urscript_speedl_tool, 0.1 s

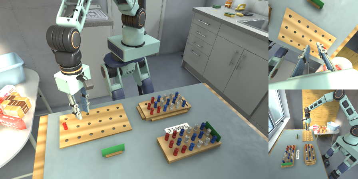R -182 457 432, 1 100 0, -44 0 -90, 30. Base. Camera 563, 2 63 78, 100 -4 0

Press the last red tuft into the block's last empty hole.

speedl(in_tool([-0.128, 0.118, 0.027, 0.00, 0.00, 0.00]), a=5)
rq_move(199)
set_base([0.000, 0.000, 0.00])
